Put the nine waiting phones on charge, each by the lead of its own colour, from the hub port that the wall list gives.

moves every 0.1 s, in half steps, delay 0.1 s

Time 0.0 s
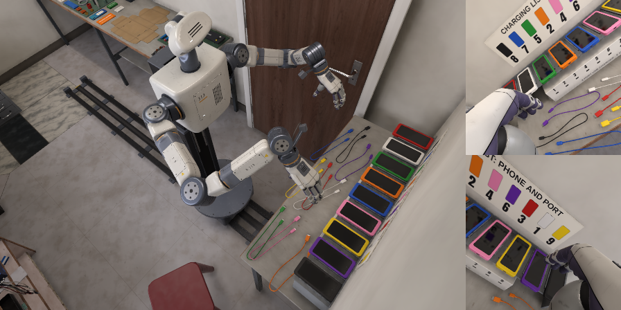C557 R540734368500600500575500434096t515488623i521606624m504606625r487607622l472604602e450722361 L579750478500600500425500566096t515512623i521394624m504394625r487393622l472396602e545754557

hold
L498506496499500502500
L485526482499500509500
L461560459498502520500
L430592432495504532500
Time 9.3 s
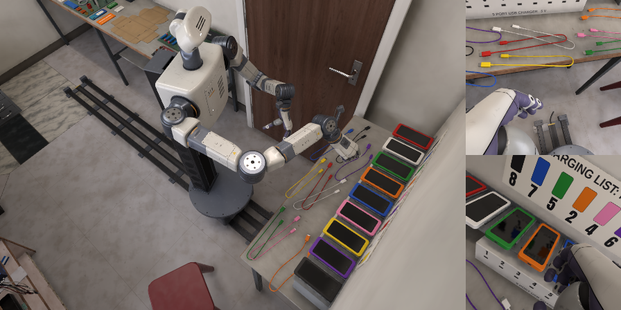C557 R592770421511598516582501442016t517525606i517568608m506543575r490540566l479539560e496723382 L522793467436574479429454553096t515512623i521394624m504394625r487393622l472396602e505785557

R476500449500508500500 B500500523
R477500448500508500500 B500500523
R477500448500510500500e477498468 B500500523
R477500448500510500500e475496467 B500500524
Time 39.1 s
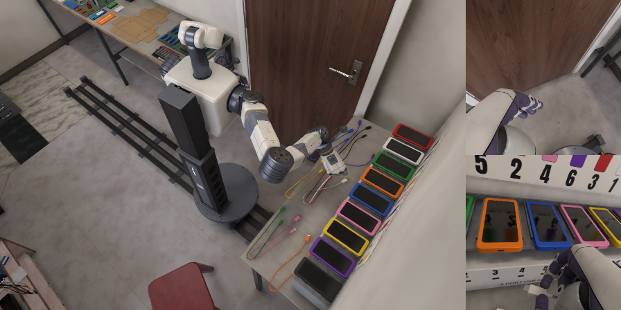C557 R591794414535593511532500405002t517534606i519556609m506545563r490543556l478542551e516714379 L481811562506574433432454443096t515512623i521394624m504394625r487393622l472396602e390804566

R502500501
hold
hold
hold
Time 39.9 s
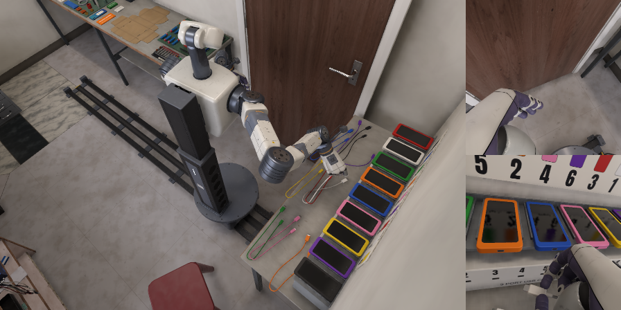C557 R591794415535593511532500405002t517534606i519556609m506545563r490543556l478542551e516714379 L482811562506574433432454443096t515512623i521394624m504394625r487393622l472396602e390804566

R509482501497500498500
R516470500496500495500e508484507
R521458500494502494500t501507497i501492495r500500499e509476508
R524448502492502493500t501505498i500494496l500500499e509474505
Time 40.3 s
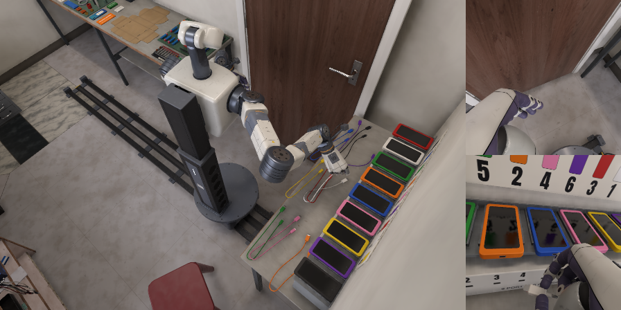C557 R593791414537592510532497405002t517534606i519556609m506545563r490543556l478542551e516713379 L482811562506574433432454443096t515512623i521394624m504394625r487393622l472396602e390804566

R528436504492500491500t501503499i500495497l501500500e510472510
R531424506488498489500m500500501r500500501e511464513
R531416511487498486500l501499501e512460516
R531404518484496484500m500500502l500499501e512454519
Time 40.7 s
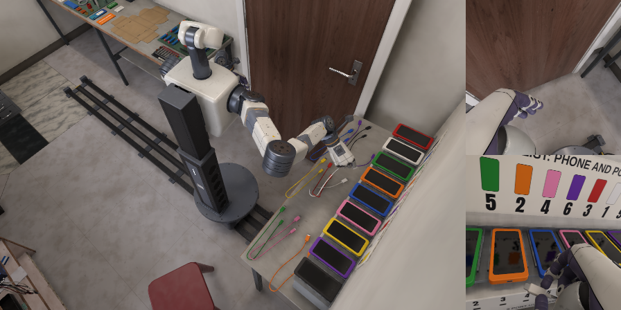C557 R599778415543590504531489406002t518534607i518556609m506545563r490543556l479542551e518707381 L482811562506574433432454443096t515512623i521394624m504394625r487393622l472396602e390804566

R532394525483494481500e512450523
R531384534480490479500t500504498r500499501l500500501e510446527
R534372549476482473500e508442530
R539356569473470463500t500505497i501494496m500500499r500500499l500501500e503440532
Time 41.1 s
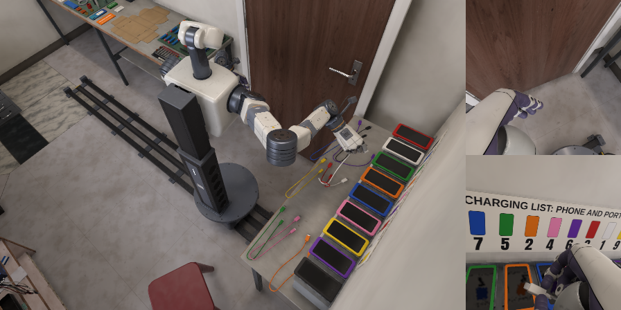C557 R606756420554584495533474409002t518534607i518556608m506545565r490543557l478541552e520696386 L482811562506574433432454443096t515512623i521394624m504394625r487393622l472396602e390804566

R539334594469458454500t500506497i501493496l500501499e494438534
R535308628465444441500t500507497m500500498e490442533
R521290664469432429500t501508496i502492495e493454528
R498292681478428425500e502474520
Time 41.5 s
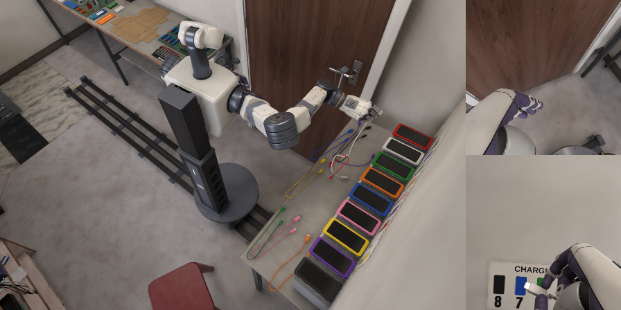C557 R614721439579562498543444429002t518534607i518556608m506545564r490543557l478542552e520684393 L482811562506574433432454443096t515512623i521394624m504394625r487393622l472396602e390804566

R470310672489434431500r500501499e516492512
R454340649494446441500t500508496m500501500e528504507
R446370619501458454500e535508507
R445398595502466464500
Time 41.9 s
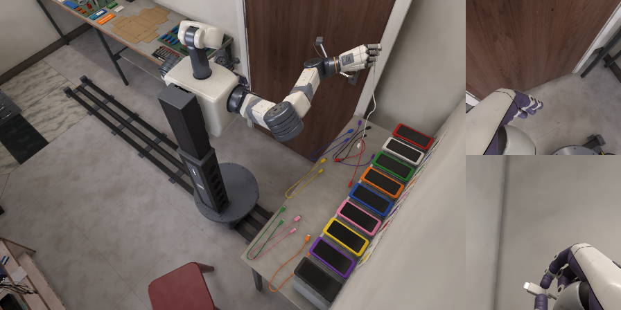C557 R610680475592522532535418455002t518534606i519556608m506545563r490543556l478542551e523680397 L482811562506574433432454443096t515512623i521394624m504394625r487393622l472396602e390804566

R446414578504474472500
R451430562503480479500
R457446547503484483500
R466458536503486486500
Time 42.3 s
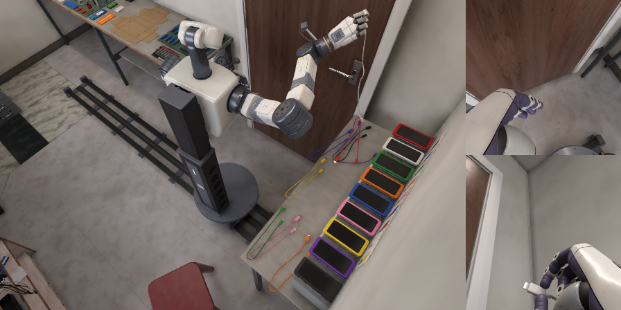C557 R599661493587503550526413459002t518534606i519556608m506545563r490543556l478542551e529680399 L482811562506574433432454443096t515512623i521394624m504394625r487393622l472396602e390804566

R473468526503490490500
R480478519501494494500
R487488511
R495496504501498498500
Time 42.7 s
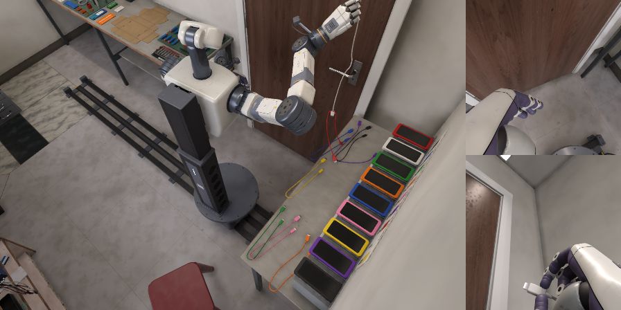C557 R593654499583496556523411460002t518534606i519556608m506545563r490543556l478542551e532679401 L482811562506574433432454443096t515512623i521394624m504394625r487393622l472396602e390804566

Rt500507497i500493496
Rt500504498i500495497
Rt500503498i500496498r500499500
Rm500499501r500499501l501499501
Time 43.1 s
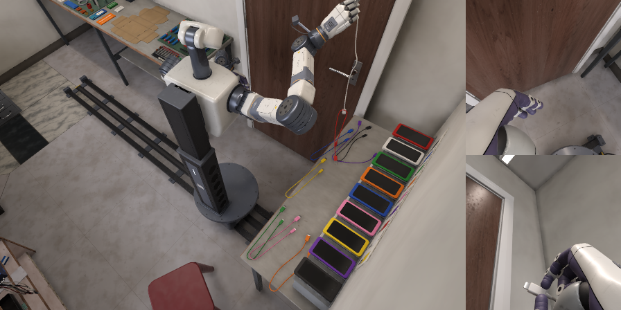C557 R592653500582495556522411459002t518534607i518556608m506545563r490543556l478542551e532679402 L482811562506574433432454443096t515512623i521394624m504394625r487393622l472396602e390804566

Rm500499502
Rr500500501
hold
hold
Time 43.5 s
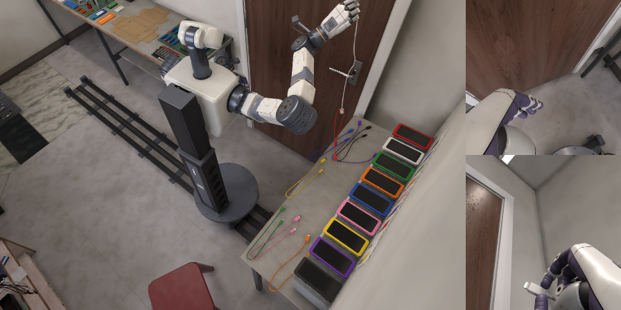C557 R592653500582495556522411459002t518534606i518557608m506544564r490542557l478541552e532679402 L482811562506574433432454443096t515512623i521394624m504394625r487393622l472396602e390804566

hold
hold
hold
hold
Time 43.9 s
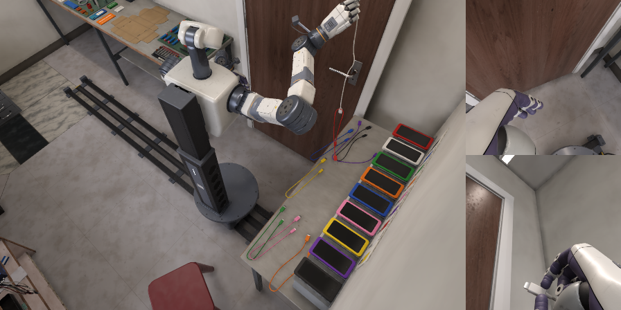C557 R592653500582495556522411459002t518534606i518557608m506544565r490543557l478541552e532679402 L482811562506574433432454443096t515512623i521394624m504394625r487393622l472396602e390804566

hold
hold
hold
hold
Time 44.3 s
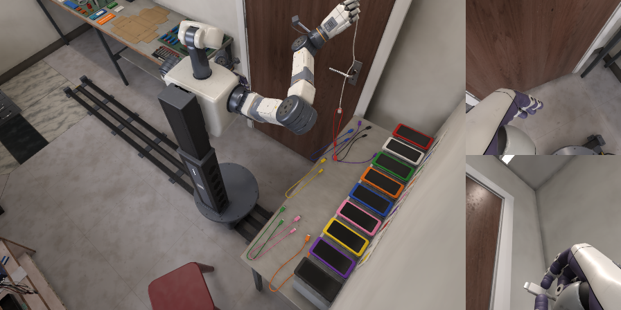C557 R592653500582495556522411459002t518534606i518557608m506544565r490543557l478541552e532679402 L482811562506574433432454443096t515512623i521394624m504394625r487393622l472396602e390804566

hold
hold
R507498492502502504500e511512497
R515494486506506506500e519520495
